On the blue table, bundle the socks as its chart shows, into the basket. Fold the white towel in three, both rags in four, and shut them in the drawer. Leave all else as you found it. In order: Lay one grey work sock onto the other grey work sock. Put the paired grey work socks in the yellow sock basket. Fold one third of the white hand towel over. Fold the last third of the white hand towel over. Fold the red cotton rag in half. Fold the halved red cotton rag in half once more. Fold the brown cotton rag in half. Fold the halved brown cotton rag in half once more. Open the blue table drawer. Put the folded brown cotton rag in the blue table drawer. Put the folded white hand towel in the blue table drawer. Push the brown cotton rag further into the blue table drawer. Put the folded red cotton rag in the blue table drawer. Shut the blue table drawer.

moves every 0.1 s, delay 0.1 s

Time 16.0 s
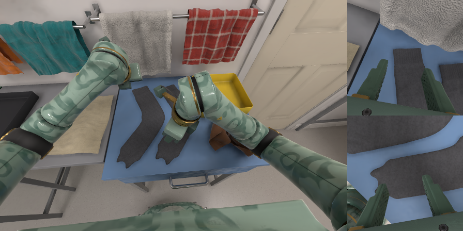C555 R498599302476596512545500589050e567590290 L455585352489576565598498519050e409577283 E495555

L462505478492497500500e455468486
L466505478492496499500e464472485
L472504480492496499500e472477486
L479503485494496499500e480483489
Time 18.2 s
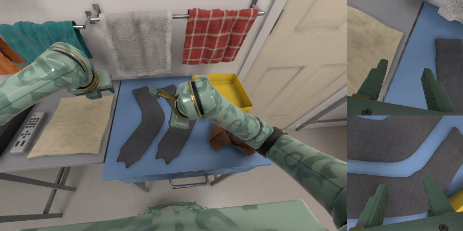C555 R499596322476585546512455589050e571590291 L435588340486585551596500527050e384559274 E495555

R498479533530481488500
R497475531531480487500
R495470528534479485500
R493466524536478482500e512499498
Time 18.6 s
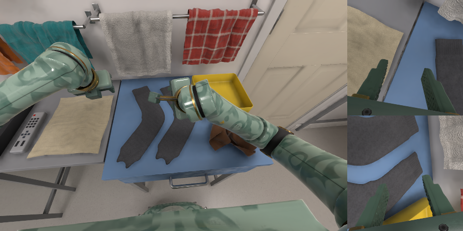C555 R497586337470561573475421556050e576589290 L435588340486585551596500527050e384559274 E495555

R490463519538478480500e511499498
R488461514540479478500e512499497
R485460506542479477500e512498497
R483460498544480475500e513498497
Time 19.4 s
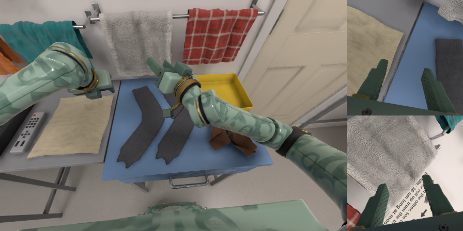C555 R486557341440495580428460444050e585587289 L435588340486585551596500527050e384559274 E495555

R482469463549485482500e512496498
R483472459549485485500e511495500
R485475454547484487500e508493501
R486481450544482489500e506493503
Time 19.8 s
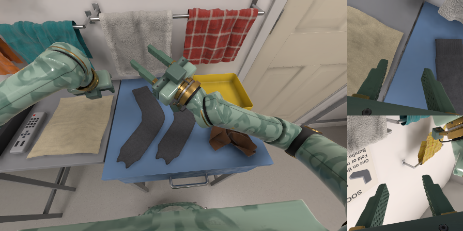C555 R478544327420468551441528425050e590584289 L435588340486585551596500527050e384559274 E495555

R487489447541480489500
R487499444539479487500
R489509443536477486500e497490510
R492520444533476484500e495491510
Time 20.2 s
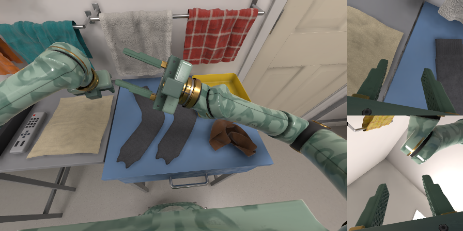C555 R472539305406466505469577445050e592580291 L435588340486585551596500527050e384559274 E495555

R496530447532477481500e494489511
R501537451531478479500e494486513
R507543458531479478500e493485513
R513546468530480478500e493485513
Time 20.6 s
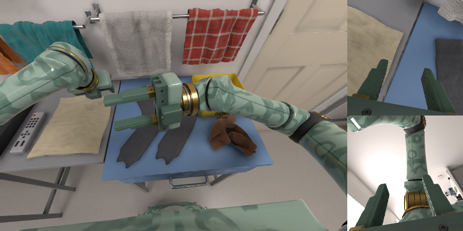C555 R471551284407498464504598482050e590576295 L435588340486585551596500527050e384559274 E495555

R518547478529481478500e493484513
R521546488529483478500e493484513
R524543497529486479500e494484511
R526539506527488480500e495484510
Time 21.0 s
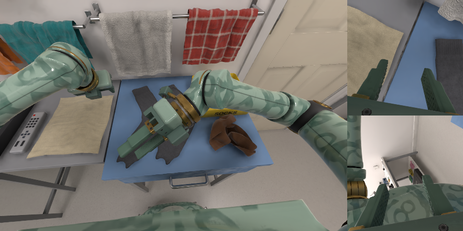C555 R478570274425543450532590529050e587570300 L435588340486585551596500527050e384559274 E495555

R526534513526489481500e495485510
R525529519526490482500e494485509
R524523522525492484500e494486508
R523517524523493485500e495487507
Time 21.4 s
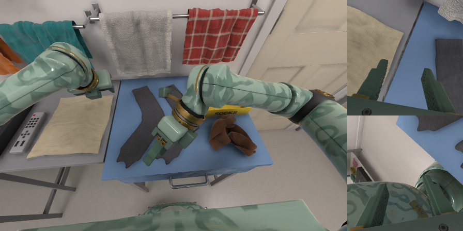C555 R488585279448577463545561565050e585564304 L435588340486585551596500527050e384559274 E495555

R521513525521494486500e495488507
R518508525519495488500e495489506
R516505523517496490500e496491504
R514502521515497491500e497491504
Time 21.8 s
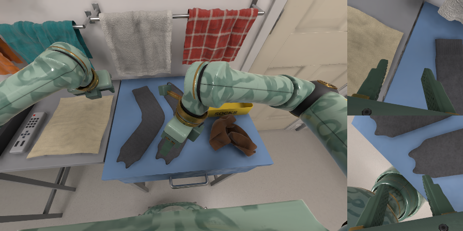C555 R497591289467594486547529583050e584559306 L435588340486585551596500527050e384559274 E495555

R511500519513498492500e497492504
R509499516511498494500e497494503
R507499512509498495500e498496502
R505499508506499497500
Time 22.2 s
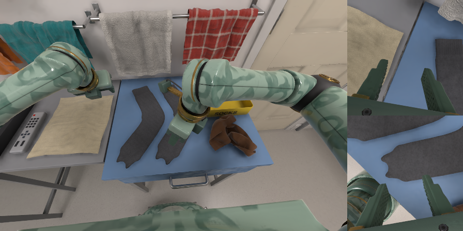C555 R503592298479598505546505589050e583556308 L435588340486585551596500527050e384559274 E495555

R503499505504499498500
hold
hold
hold
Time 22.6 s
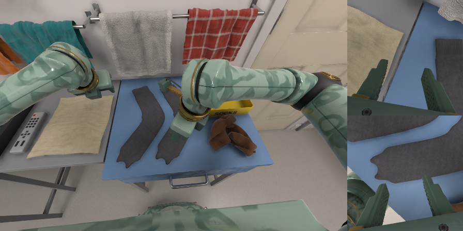C555 R504592300482598510545500589050e583556308 L435588340486585551596500527050e384559274 E495555

hold
hold
R500499499
hold
R500499499
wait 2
R499501499 L508500501
R498502498499500499500 L516501503
R498503498 L525502506
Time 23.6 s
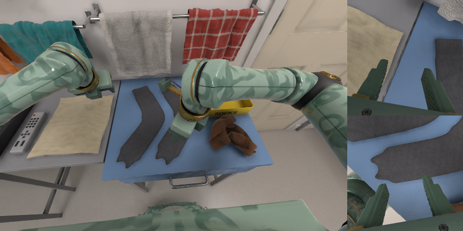C555 R504592300482598509545500589050e582555308 L436588340486585551596500527050e384559275 E495555

R498504498499499498500 L530503507
R497506497499498498500 L535504509500499500500
R496507497499498498500 L536506511
R496508498499499498500 L536507512
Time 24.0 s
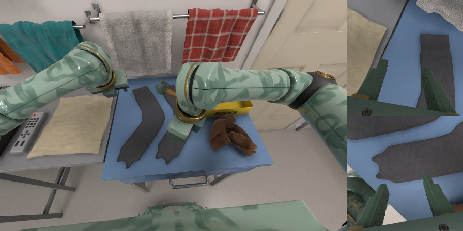C555 R502593299484598508543500590050e580556308 L448590343485585551596500527050e394560283 E495555

R496508498499499498500 L535507513
R496509498499498498500 L533508513500499500500
R496509498499498497500 L532510514
R497510498 L531511515
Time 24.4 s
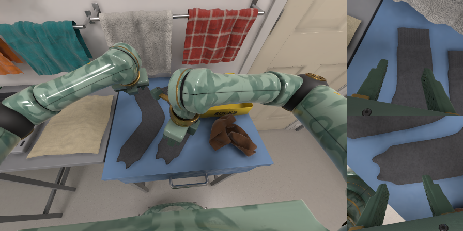C555 R501597298487599506541500591050e577558309 L463593349485585550596501528050e407562291 E495555

R497510498500499498500 L530512515
R496510498499498498500e493509498 L530512515501499499500
R496510499499498498500e492510498 L528512516
R496511499 L527513517
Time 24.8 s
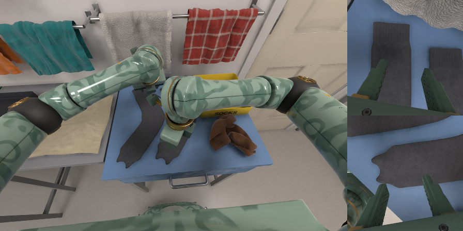C555 R499602298490599504539500592050e574560309 L475598355484585550596500530050e421563295 E495555

R496512499500500499500 L526514518
R496513500 L524515519
R496514500 L523517520
R496514500 L521518521
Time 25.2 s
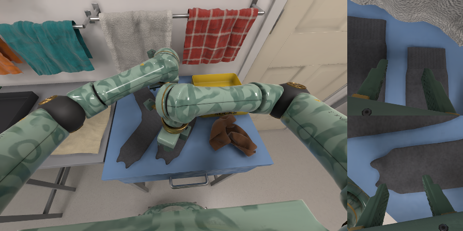C555 R497607298492600504539500592050e572565307 L487605364484585550595500530050e437564298 E495555

R497513500 L518517520
R497511500 L513514516
R498508500 L509511512
R499504500 L505506507
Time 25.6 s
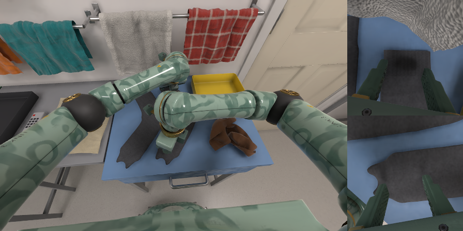C555 R496612298492600503539500592050e571568306 L494611371484585550595500530050e447563298 E495555

hold
hold
hold
R500501500 L500501500
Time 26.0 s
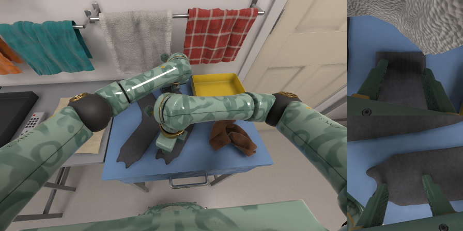C555 R496614298492600504539500592050e571569305 L495613373484585551595500530050e450563297 E495555

R500503500 L500503500
R500505499 L500505499
R499506499 L500507499
R500507499e500509494 L500508499
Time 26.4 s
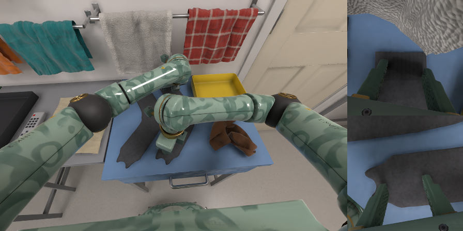C555 R496615298492600504539500592050e571571304 L495614373485585551595499530050e450563297 E495555

R500508499 L500507500
R500506500 L500505500
R500504500 L500504499
hold
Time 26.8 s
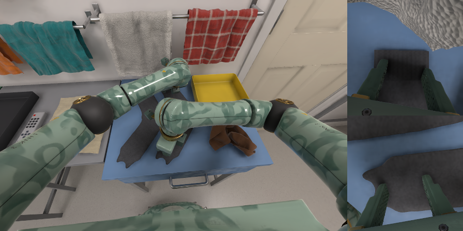C555 R496618298492600503539500592050e571574303 L495617373485585551595500530050e451564297 E495555

hold
hold
R500501500
hold
R500502499
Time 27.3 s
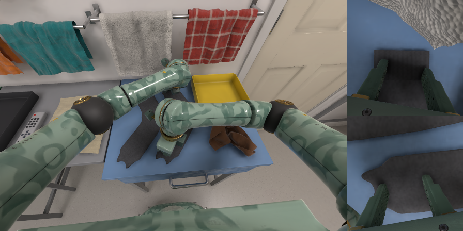C555 R496619298492600504539500592050e571574303 L495618373484585551595500530050e451564297 E495555

R500502500
hold
hold
R500502501500500500490 L500501500499500500490
R501502502500500500490 L500501500499500500490
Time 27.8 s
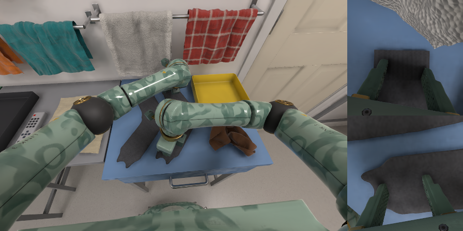C555 R496619298492600504539500592050e571574303 L495618373484585551596500530050e451564297 E495555

R502502503500500500494 L499501500500500500492
R502502503500500500490 L499501500500500500490
R501502503500500500492 L499501500500500500492
R502502503500500500490 L500501500500500500490
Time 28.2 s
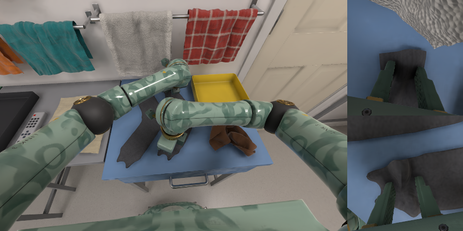C555 R496619299492600504539500592027e572574303 L495618373484585551596500529027e451564297 E495555

R502502504
R502502503500500500492 L499501500499500500492
R502502503
R502502503500500500496 L499501500500500500495
